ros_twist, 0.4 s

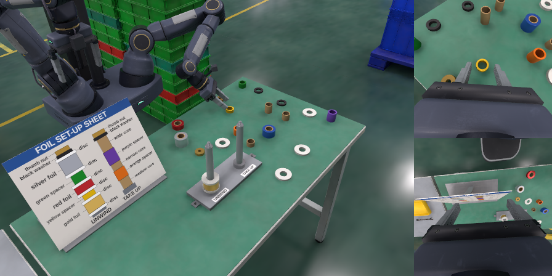R 371 -246 1215, 0 0 -100, 0 100 0, 110. L 450 303 847, 56 43 -71, 60 -80 0, 52. Base. Camera 1282 -653 1699, -54 55 -64, 73 68 -4

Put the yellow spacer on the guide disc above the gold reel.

right_twist: {linear: {x: 0.000, y: 0.000, z: 0.000}, angular: {x: 0.00, y: 0.00, z: 0.00}}
right_gripper: {position: 0.110}
left_twist: {linear: {x: 0.034, y: 0.028, z: -0.060}, angular: {x: -0.01, y: 0.00, z: 0.00}}
left_gripper: {position: 0.052}
cmd_vel: {linear: {x: 0.000, y: 0.000}, angular: {z: 0.000}}
